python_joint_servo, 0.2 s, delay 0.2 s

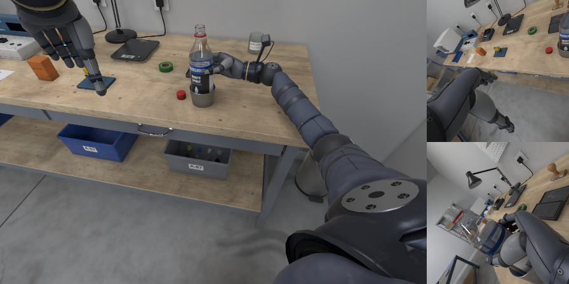R joints 36 46 -12 65 126 -51 14, 668 -361 137, 22 98 0, 98 -22 0, 60, tips 14 7 125, 21 82 126, 4 82 125, -13 82 122, -28 81 109. L joints 114 10 -81 90 77 -97 78, 519 -52 277, 0 0 -100, -100 0 0, 96, tips 15 12 123, 21 -106 124, 4 -106 125, -13 -107 122, -28 -104 102. Torso joints 657. Camera 117 -44 468, 56 -37 -74, -55 -84 0
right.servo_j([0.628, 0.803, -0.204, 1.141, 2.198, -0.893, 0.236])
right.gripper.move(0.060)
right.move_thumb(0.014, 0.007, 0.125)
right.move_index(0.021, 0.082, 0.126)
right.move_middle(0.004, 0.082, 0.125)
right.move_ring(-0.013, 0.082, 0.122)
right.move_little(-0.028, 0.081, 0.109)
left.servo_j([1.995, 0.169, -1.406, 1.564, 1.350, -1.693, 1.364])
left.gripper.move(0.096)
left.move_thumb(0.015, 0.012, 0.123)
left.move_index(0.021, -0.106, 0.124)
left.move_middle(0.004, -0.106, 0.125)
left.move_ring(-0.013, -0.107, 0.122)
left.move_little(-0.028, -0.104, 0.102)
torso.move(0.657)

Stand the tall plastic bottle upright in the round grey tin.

right.servo_j([0.598, 0.820, -0.190, 1.179, 2.213, -0.912, 0.245])
right.gripper.move(0.046)
right.move_thumb(0.016, 0.037, 0.121)
right.move_index(0.021, 0.065, 0.123)
right.move_middle(0.004, 0.075, 0.124)
right.move_ring(-0.012, 0.078, 0.121)
right.move_little(-0.027, 0.080, 0.109)
left.servo_j([1.997, 0.170, -1.405, 1.569, 1.351, -1.695, 1.367])
